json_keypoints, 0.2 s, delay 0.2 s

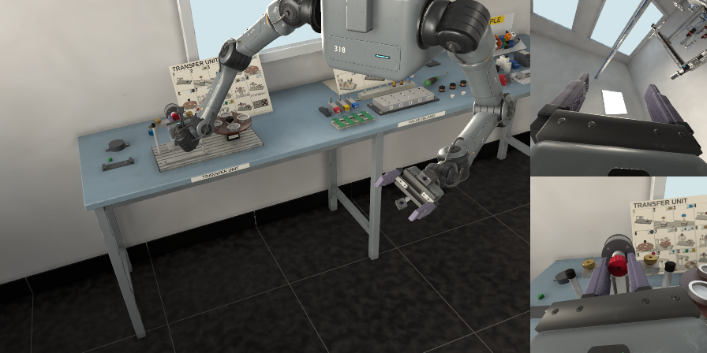R 147 -810 995, -51 -86 0, -86 50 10, 30. L 423 290 1199, 96 -6 28, 18 90 -40, 94. Base. Camera 1270 688 1871, -61 -57 -55, -64 77 -9
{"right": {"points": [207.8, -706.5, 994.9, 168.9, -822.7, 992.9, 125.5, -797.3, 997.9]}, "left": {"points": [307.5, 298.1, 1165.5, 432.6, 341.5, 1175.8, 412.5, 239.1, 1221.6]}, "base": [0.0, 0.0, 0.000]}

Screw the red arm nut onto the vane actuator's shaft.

{"right": {"points": [208.9, -707.8, 995.3, 152.7, -814.0, 987.2, 142.7, -808.1, 1003.5]}, "left": {"points": [307.7, 297.7, 1165.6, 432.8, 341.2, 1175.9, 412.6, 238.8, 1221.8]}, "base": [0.0, -0.2, 0.000]}
